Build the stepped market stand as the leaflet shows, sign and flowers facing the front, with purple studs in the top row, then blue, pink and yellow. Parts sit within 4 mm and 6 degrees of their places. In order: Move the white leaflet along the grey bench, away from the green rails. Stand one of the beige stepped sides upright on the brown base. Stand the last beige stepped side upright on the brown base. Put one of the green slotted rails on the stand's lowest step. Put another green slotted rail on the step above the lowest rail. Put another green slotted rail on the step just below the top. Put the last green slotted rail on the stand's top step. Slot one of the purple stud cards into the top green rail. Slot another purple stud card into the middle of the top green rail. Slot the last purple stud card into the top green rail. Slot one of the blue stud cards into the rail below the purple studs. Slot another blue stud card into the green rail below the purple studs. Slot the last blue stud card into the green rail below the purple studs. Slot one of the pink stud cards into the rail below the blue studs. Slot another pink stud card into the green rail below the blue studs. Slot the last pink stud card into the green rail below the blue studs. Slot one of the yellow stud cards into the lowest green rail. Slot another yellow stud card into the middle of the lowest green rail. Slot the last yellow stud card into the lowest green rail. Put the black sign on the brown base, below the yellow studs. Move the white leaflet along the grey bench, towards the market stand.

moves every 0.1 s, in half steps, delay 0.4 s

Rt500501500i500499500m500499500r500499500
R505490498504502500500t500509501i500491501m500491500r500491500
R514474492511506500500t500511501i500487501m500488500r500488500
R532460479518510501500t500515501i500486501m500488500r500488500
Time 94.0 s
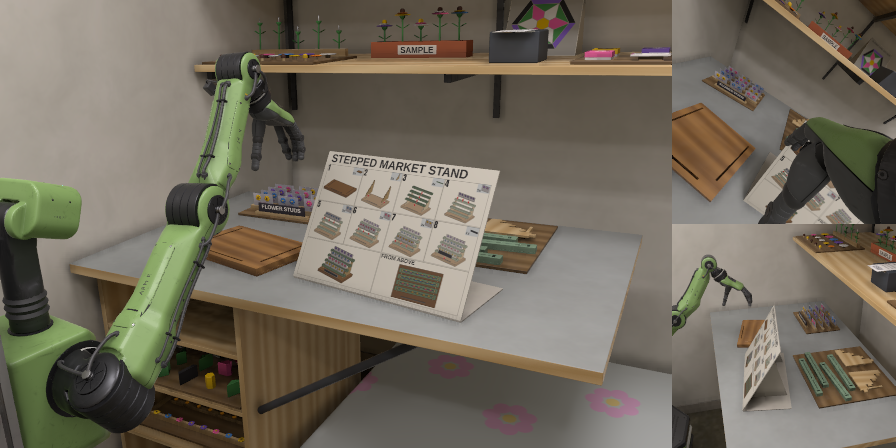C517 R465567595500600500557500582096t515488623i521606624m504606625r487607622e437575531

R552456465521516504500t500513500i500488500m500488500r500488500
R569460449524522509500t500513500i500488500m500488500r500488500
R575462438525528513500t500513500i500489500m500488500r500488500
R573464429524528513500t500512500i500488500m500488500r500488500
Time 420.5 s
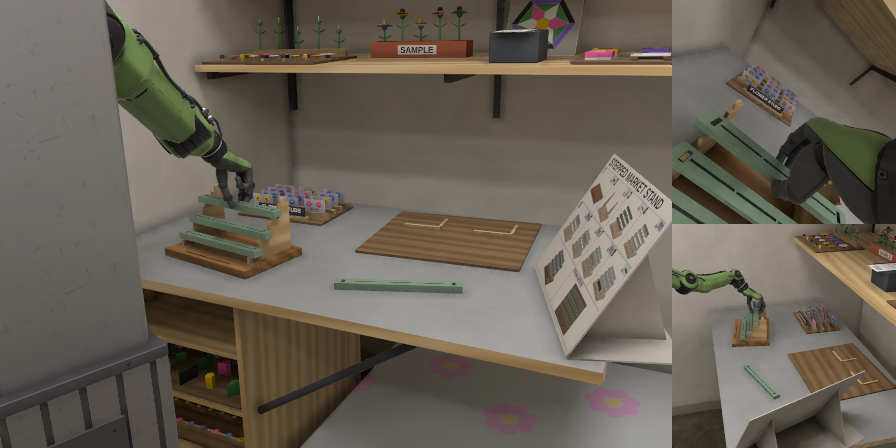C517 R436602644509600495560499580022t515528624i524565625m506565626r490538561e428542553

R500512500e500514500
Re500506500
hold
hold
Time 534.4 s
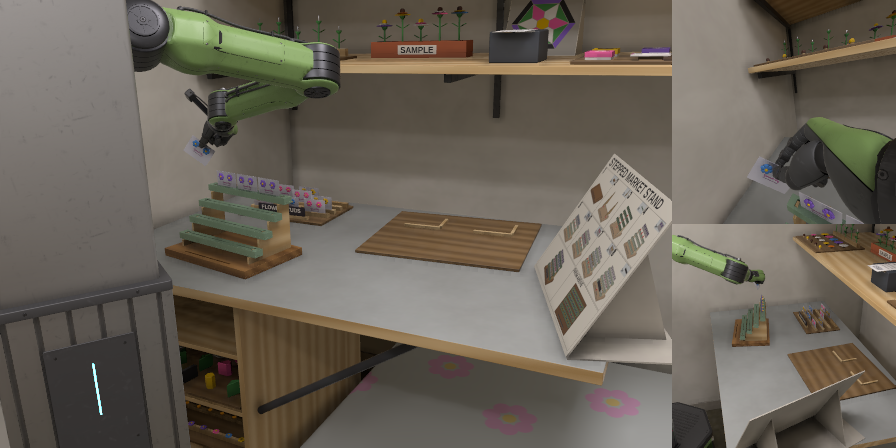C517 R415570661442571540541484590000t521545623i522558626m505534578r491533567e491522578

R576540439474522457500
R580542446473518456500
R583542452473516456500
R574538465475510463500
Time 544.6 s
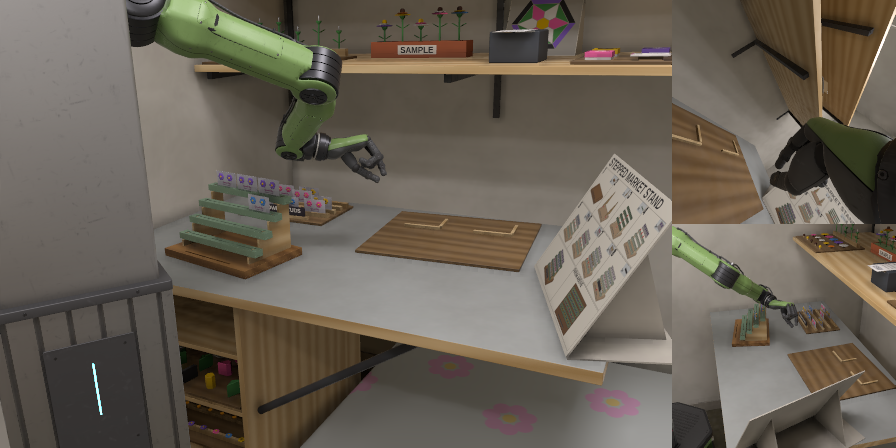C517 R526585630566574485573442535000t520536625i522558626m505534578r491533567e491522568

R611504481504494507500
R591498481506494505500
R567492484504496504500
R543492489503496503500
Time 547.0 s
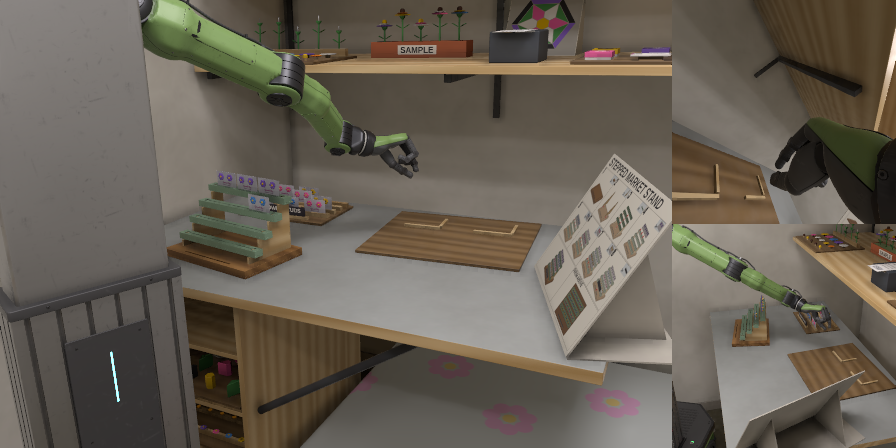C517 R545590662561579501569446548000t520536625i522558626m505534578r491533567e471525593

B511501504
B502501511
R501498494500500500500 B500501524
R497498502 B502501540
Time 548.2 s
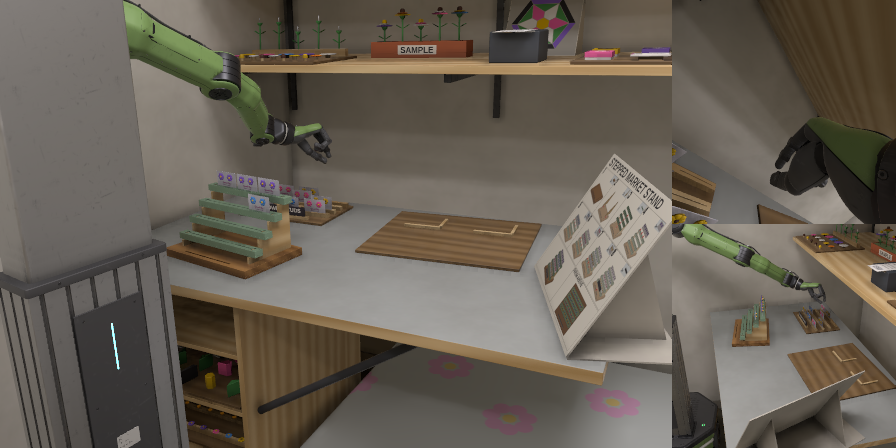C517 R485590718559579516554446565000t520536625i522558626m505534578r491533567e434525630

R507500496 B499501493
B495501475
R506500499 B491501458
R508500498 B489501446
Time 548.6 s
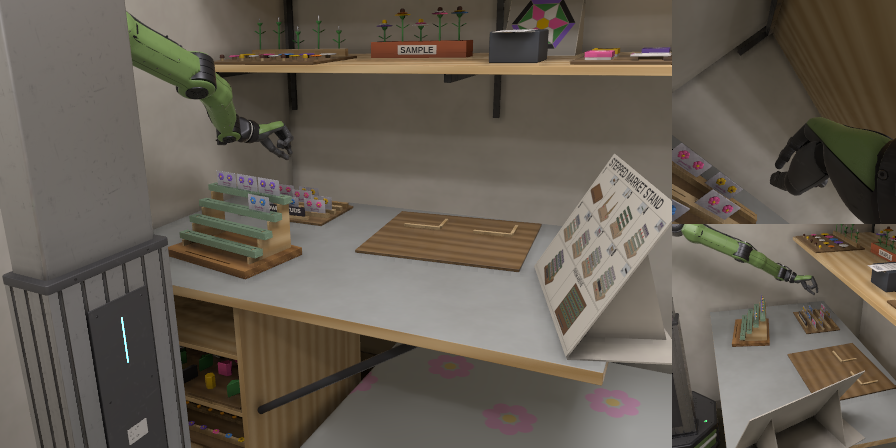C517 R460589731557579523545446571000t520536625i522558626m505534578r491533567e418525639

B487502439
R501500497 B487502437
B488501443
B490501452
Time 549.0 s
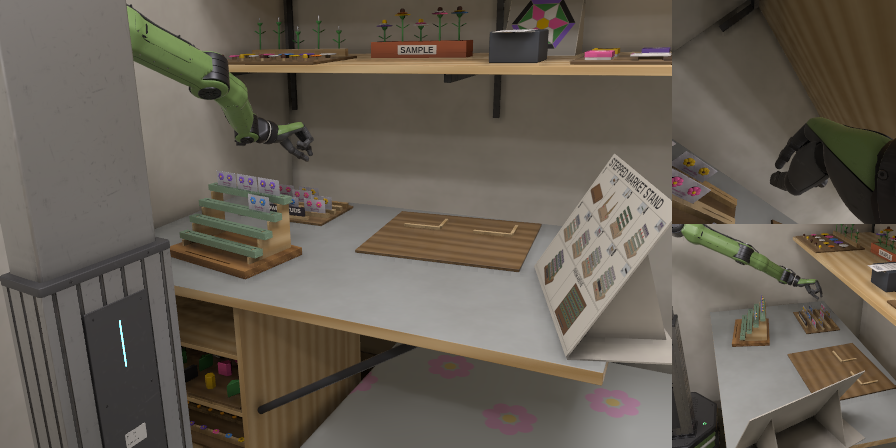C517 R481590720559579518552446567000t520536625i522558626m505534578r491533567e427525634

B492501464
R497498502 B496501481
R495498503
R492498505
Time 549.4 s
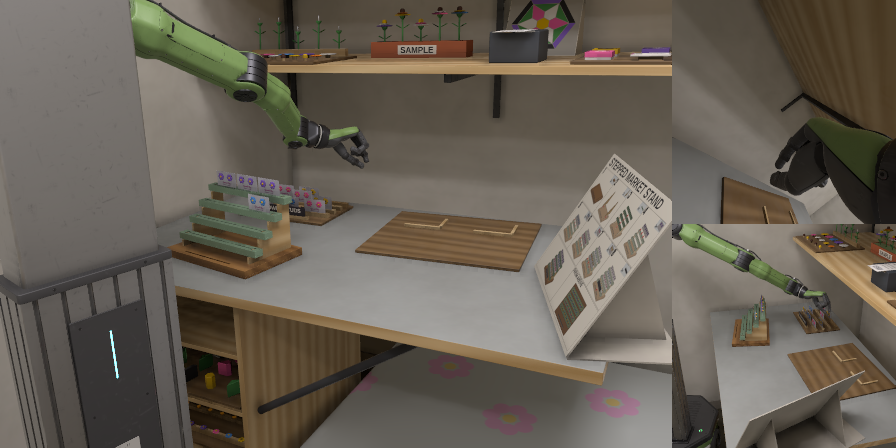C517 R519590692561579507563446556000t520536625i522558626m505534578r491533567e450525618

hold
hold
hold
hold
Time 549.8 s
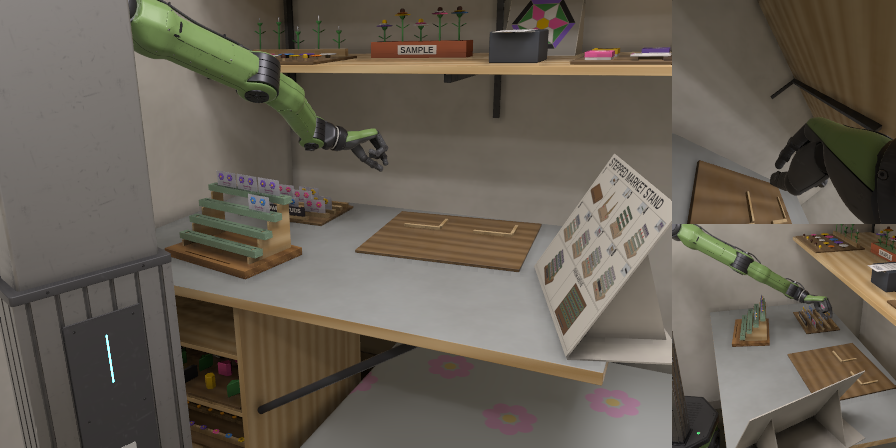C517 R528590684561579504566446553000t520536625i522558626m505534578r491533567e457525611

hold
hold
R488492507501498497500 B500500500
R475490516501494497500
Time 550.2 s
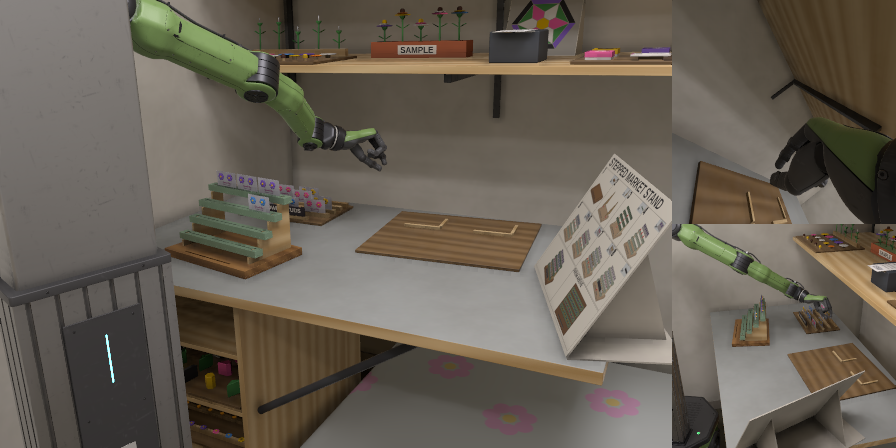C517 R528590684562579504566446553000t520536625i522558626m505534578r491533567e457525611

R455508526498490504500
R437530535496486512500
R421542543495482518500
R411544549493480519500
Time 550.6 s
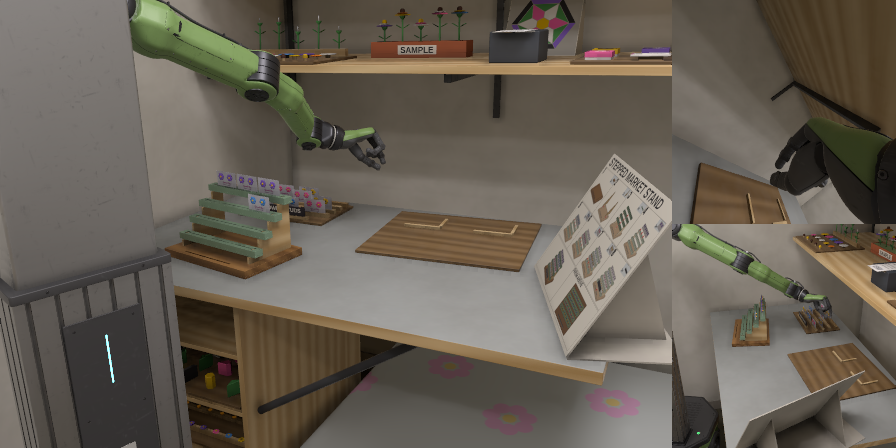C517 R526589685562578505565445553000t520536625i522558626m505534578r491533567e458524611

R406538550496478519500
R406530553497478518500
R403524552499476517500
R402516555500476514500
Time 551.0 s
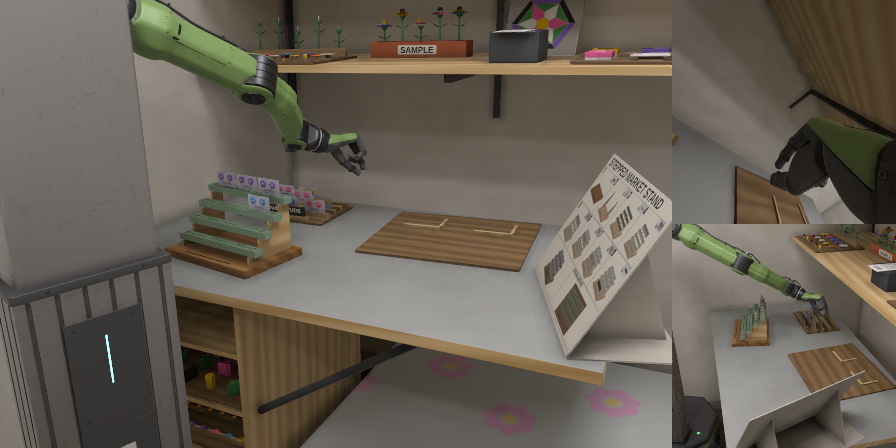C517 R511595694554584508563454563000t520536625i522558626m505534578r491533567e456526612

R401508553501476513500
R401500553503476512500
R411496547504478510500
R423492539504480510500
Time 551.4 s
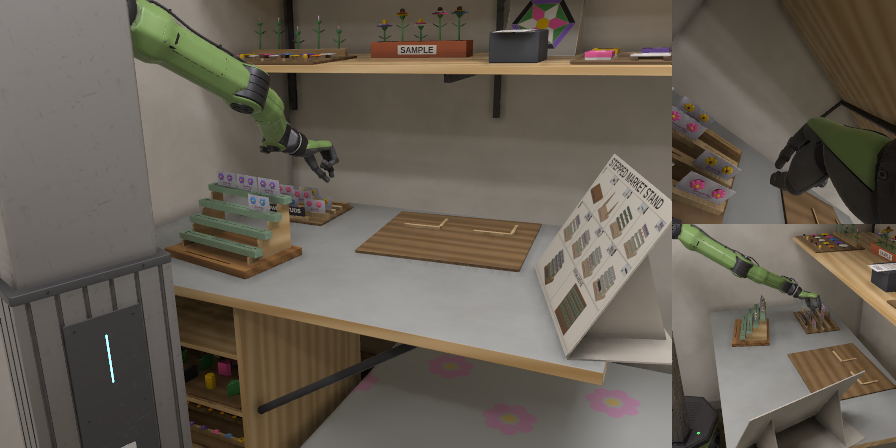C517 R489602705540590515556463574000t520536625i522558626m505534578r491533567e451531615

R441492530504486507500
R461494520502490503500
R479496511
hold
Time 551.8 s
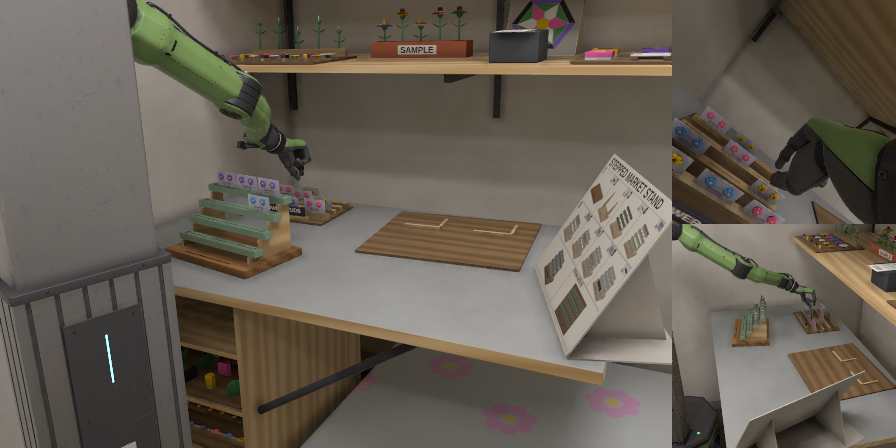C517 R469602717530593522546466582000t520536625i522558626m505534578r491533567e445534618

hold
hold
hold
hold
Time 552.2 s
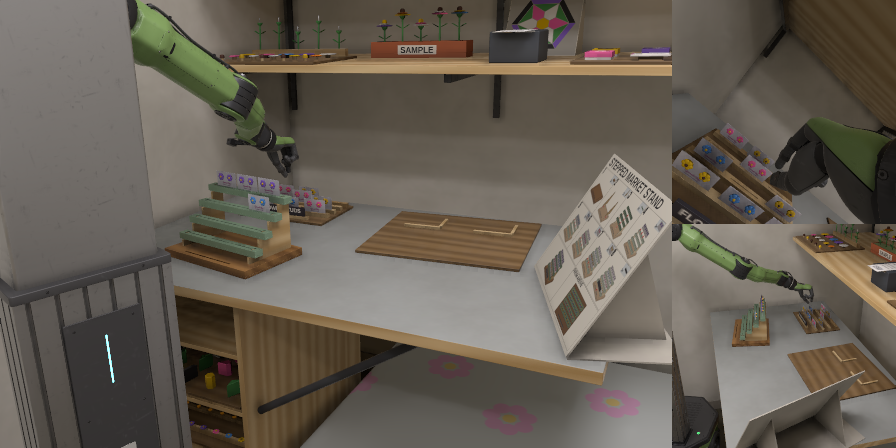C517 R461601721526593525542466584000t520536625i522558626m505534578r491533567e442536619

R499508498e502508499
R499526498e502526499
R500542500e500540500
R501550502e496548500
R498552501e494548502
R497546499e498544501
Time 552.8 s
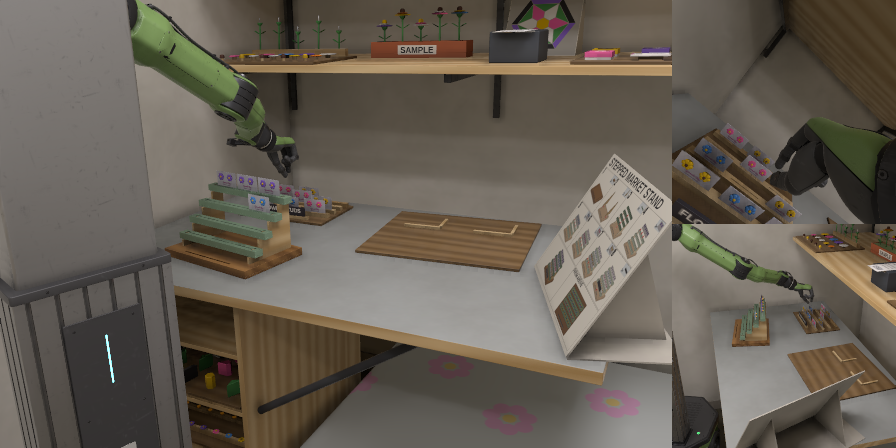C517 R461601720526593525542466584000t520536625i522558626m505534578r491533567e443536619

R499534498e506538498
R502516499
hold
hold
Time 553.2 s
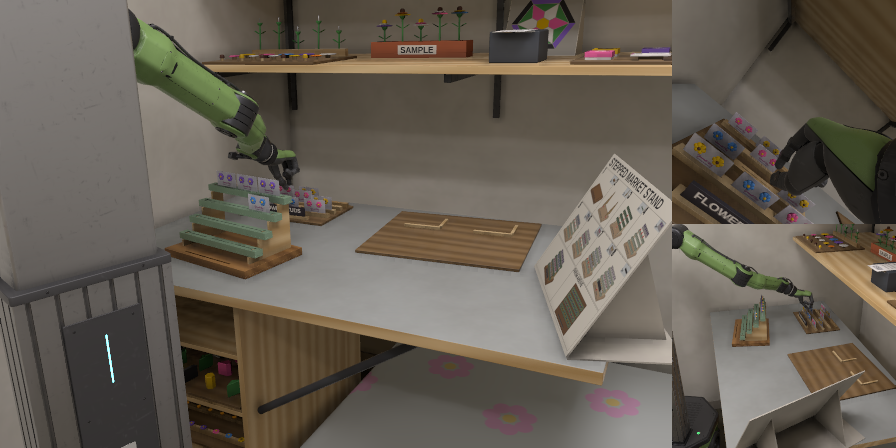C517 R461612721526593525542466584000t520536625i522558626m505534578r491533567e442546619

hold
hold
R499502498501500502500
R496504498
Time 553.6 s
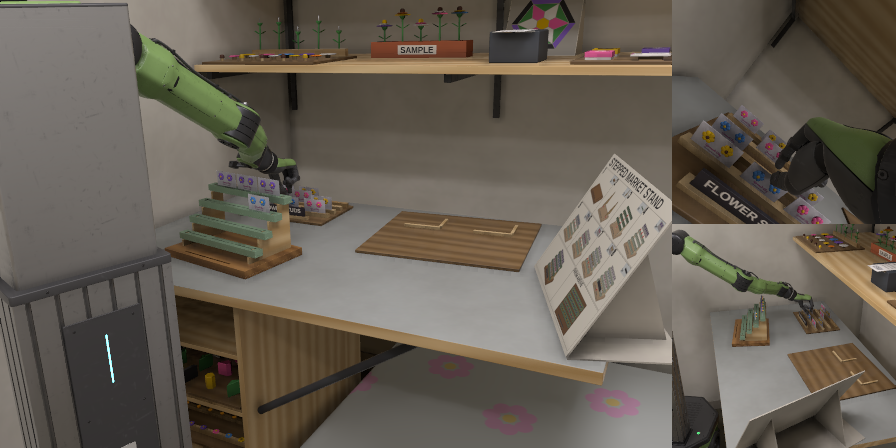C517 R461616721526593525542466584000t520536625i522558626m505534578r491533567e443551619

R497510499
R499516498498500501500
R500516500498500501500
R499516498498500501500
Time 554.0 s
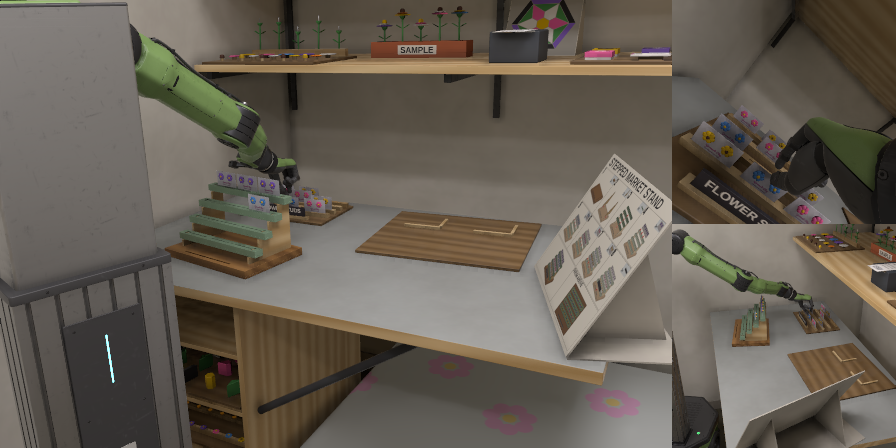C517 R461617720526593525542466584000t520536625i522558626m505534578r491533567e443551619

R499510498498500501500
R499506498
hold
R499500498
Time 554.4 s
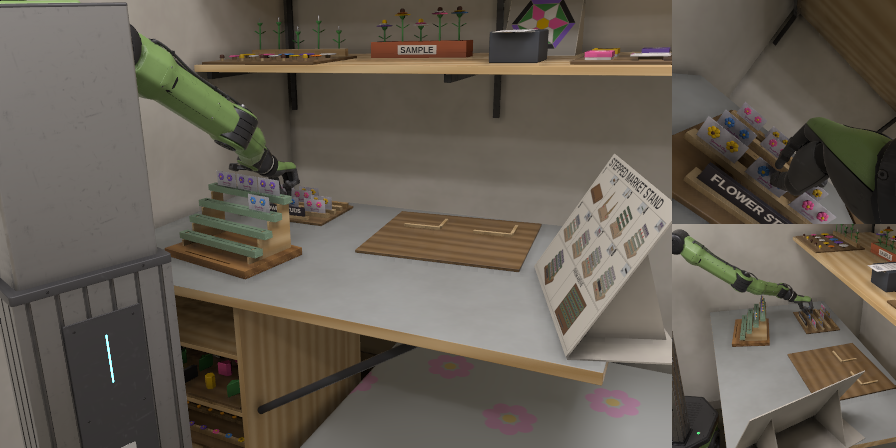C517 R461619720525594524542467585000t520536625i522558626m505534578r491533567e441553619

hold
hold
Rt501510497
hold
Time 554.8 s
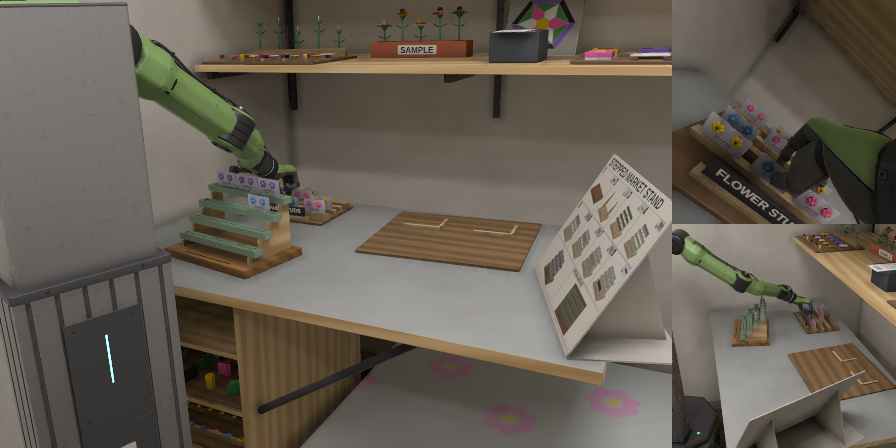C517 R461621720524594524542468585000t520536625i522558626m505534578r491533567e439553620

hold
hold
Rt500504499
Rt500505499
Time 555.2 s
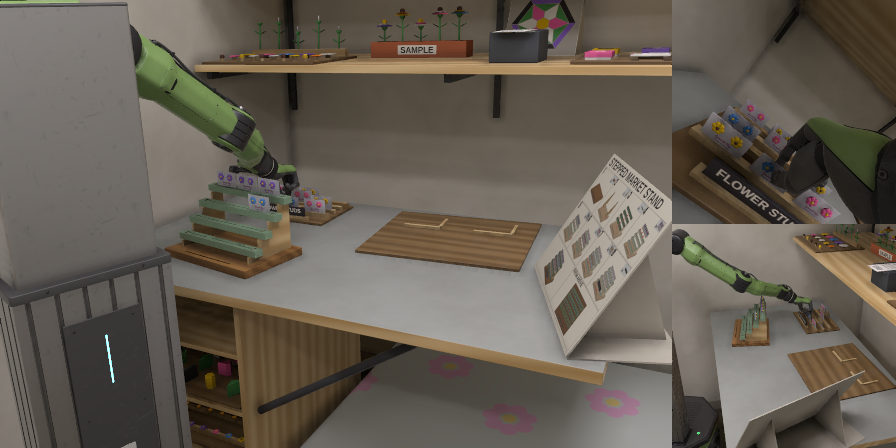C517 R460621720524594524542468585000t521540624i522558626m505534578r491533567e440553620

Rt500506499
hold
Rt501505498
Rt501503498
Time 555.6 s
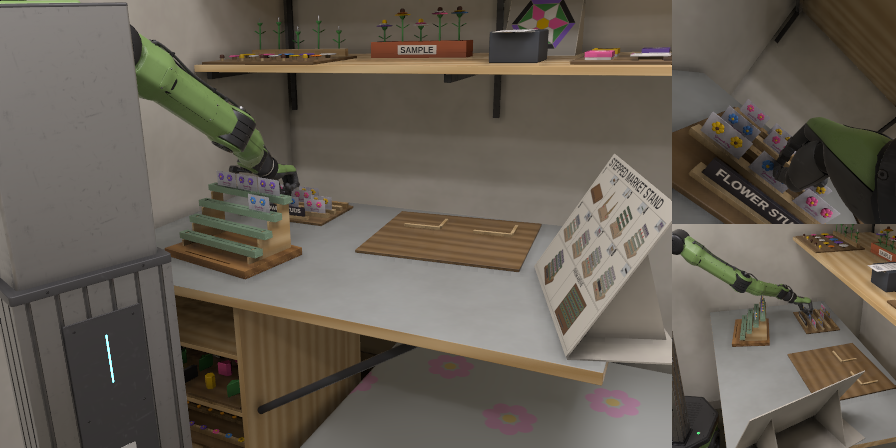C517 R461621720524594524542468585000t521546622i522559626m505534578r491533567e440553620

Rt501502498
Rt501500498
R500498500
R500488500e502490499
R500474500t499499502e502474499
R500460500t499500502e502462499
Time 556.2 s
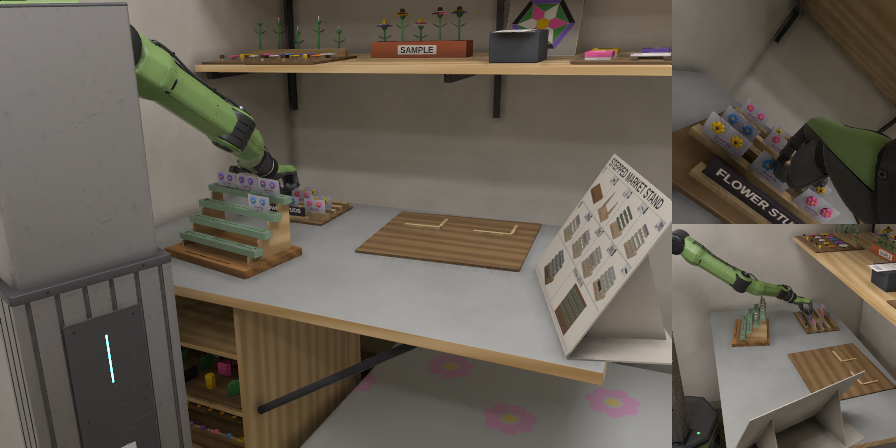C517 R461621720524594524542468585000t521547622i522560627m505534578r491533567e440553620

R499458498t499503501e500458500
R501468497t499503501e500466500
R499486498t499503500e500484500
Rt500502499
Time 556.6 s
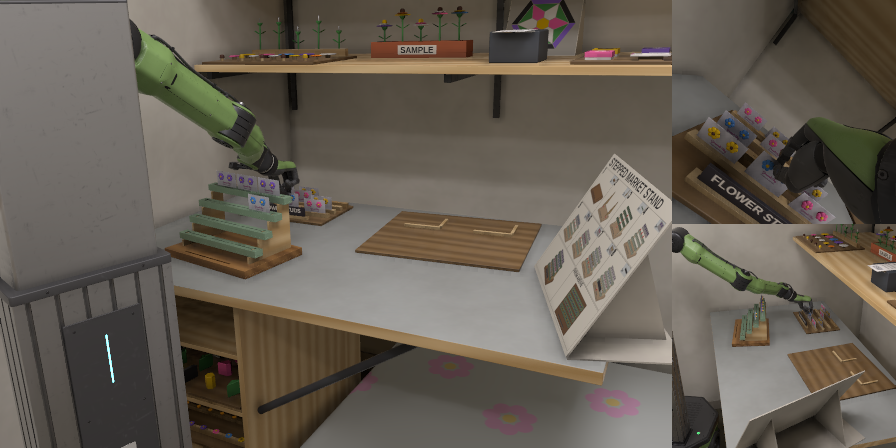C517 R461617720524594524542468585000t521546622i522560626m505534578r491533567e440551620

Rt501500497
Rt500496498
R500498500t501495497
hold
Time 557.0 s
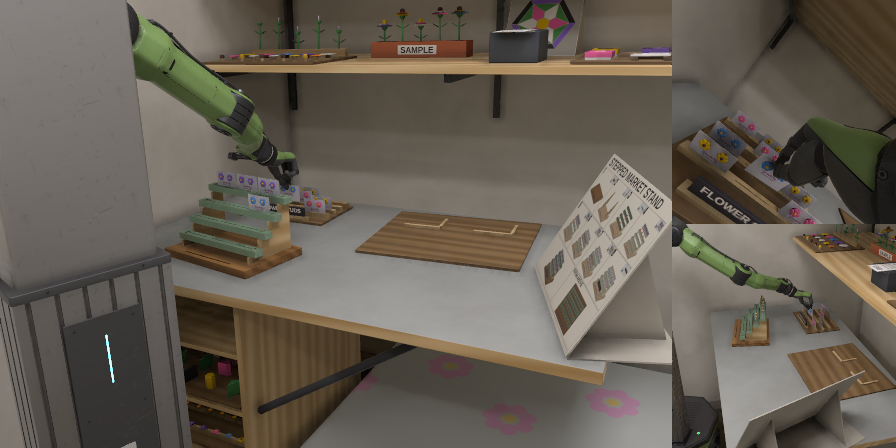C517 R460612720524594524542468585000t520547624i522560627m505534578r491533567e440544619

R500490500t501501500e500490500
R500476500t500503502e500476500
R500466500e500466500
R499470498e500470500
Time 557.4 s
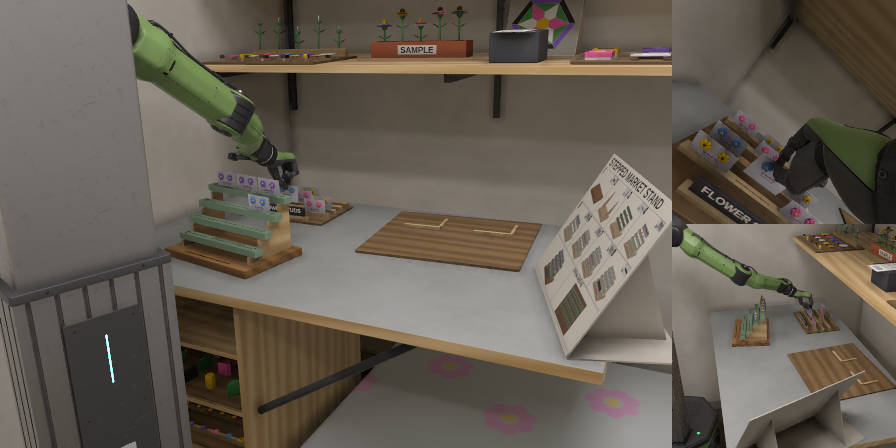C517 R460612720524594524542468585000t521544621i522559626m505534578r491533567e440544619

R499482498e500482500
hold
hold
hold
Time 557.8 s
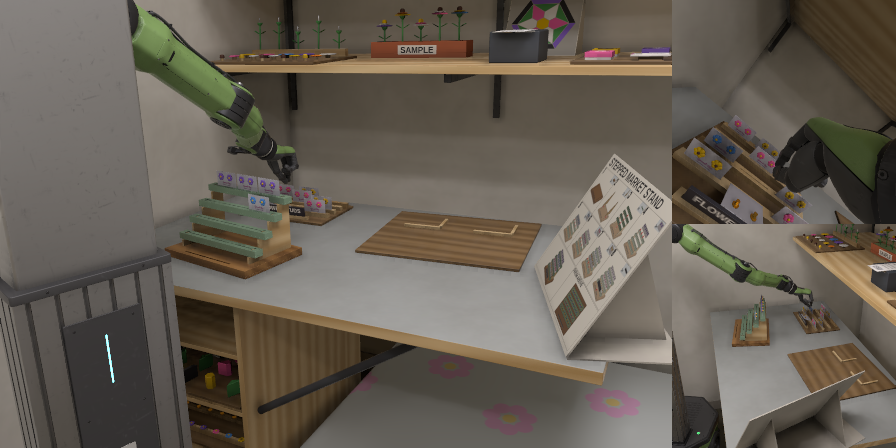C517 R461607720524594524542468585000t521545622i522559626m505534578r491533567e440540620

hold
R490488495497500495500
R475476487493498488500
R458464479490496480500
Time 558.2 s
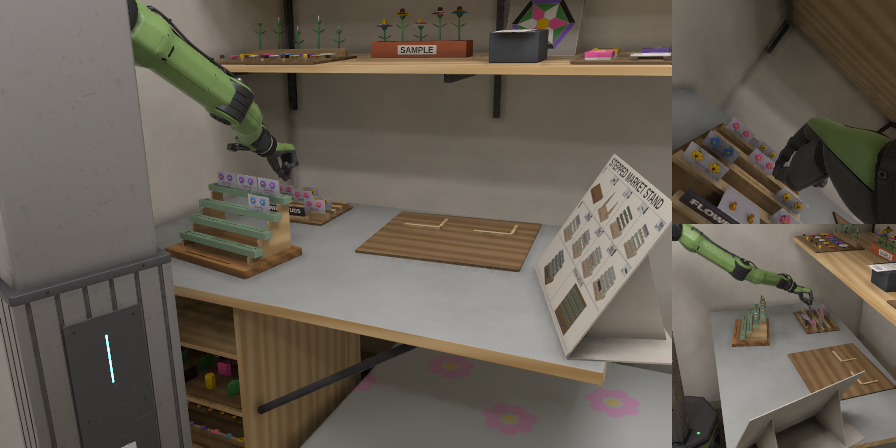C517 R460605720524594524542468585000t521546622i522559626m505534578r491533567e440538620

R442458468488496477500
R425452453486494478500
R413448441486492478500
R409446435487490480500
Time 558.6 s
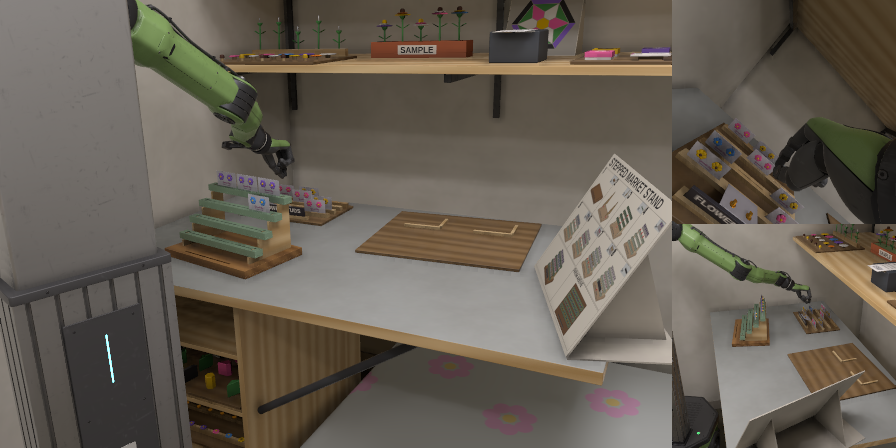C517 R457602718530593521539468586000t521546622i522559626m505534578r491533567e442537618

R411446431489490483500
R414450424490490488500
R416450420492490491500
R423448416494490494500
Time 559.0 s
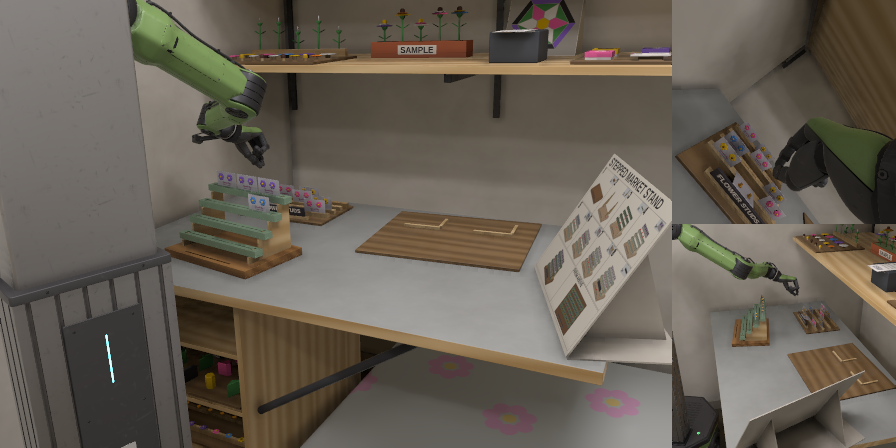C517 R441591707544589514529471591000t521546622i522559626m505534578r491533567e448533615

R430450412495490496500
R437454405497492502500
R449462397500498507500
R473484394503508517500
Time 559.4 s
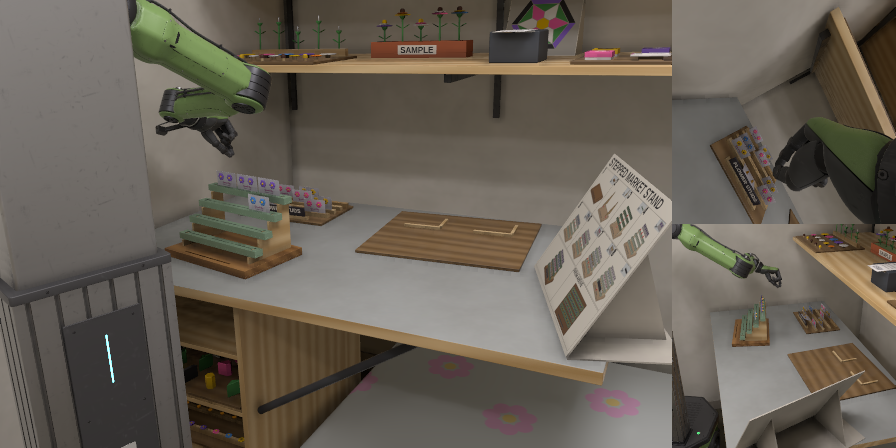C517 R423579690551585513519474595000t521546622i522559626m505534578r491533567e452531614

R498508395507520522500
R529532408507530522500
R553550426507536519500
R570562439510538515500
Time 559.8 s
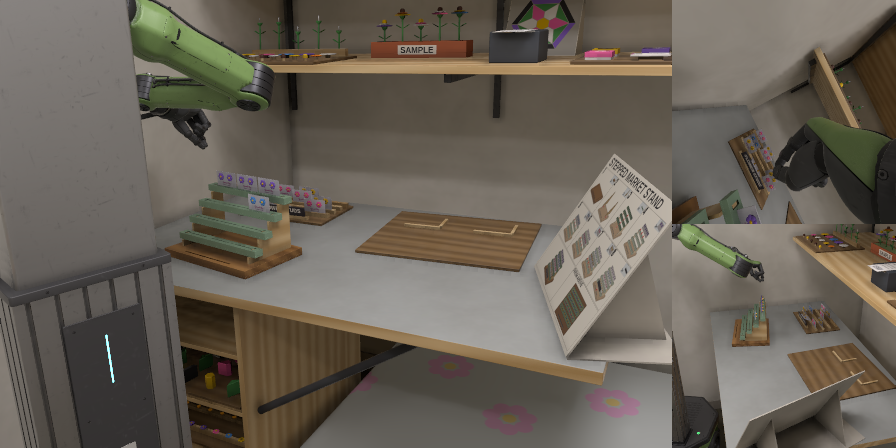C517 R411570668547587515516474595000t521546622i522559626m505534578r491533567e454529612

R579564445509538511500
R572554457506530506500
R556542472504522502500
R535530485501514502500
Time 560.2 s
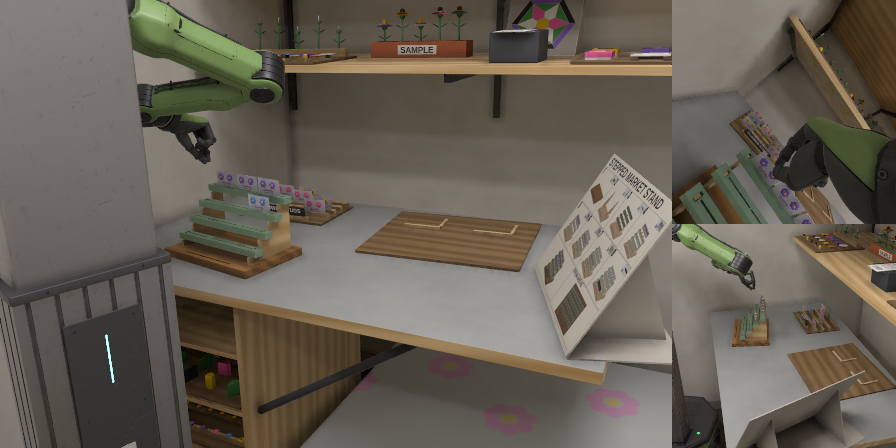C517 R419578650537592512540472587000t521546622i522559626m505534578r491533567e461524606

R517522494
R508512497
R503504501
hold
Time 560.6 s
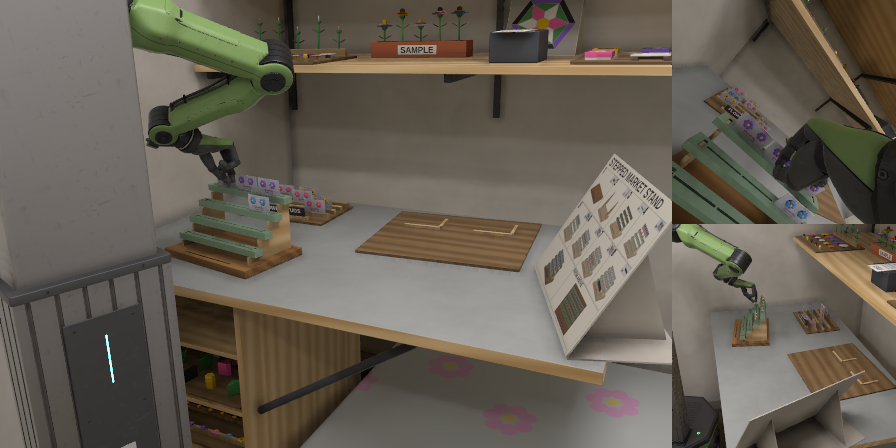C517 R433588642535593510558470576000t521546622i522559626m505534578r491533567e466519602

hold
R492478505501496494500
R483456511502490489500
R473440524499480484500
R465432541498472478500
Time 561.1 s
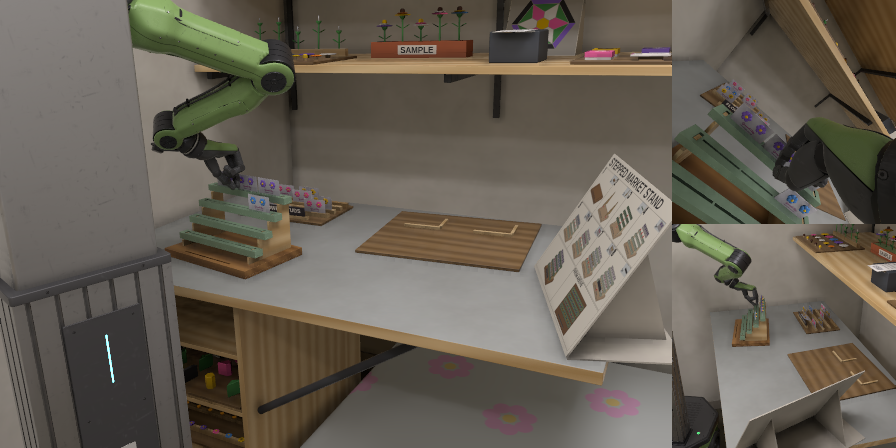C517 R435591641535593509559471575000t521546622i522559626m505534578r491533567e467519600

R460432563497464473500
R460438582497458473500
R464452596501458476500
R467466606504460481500
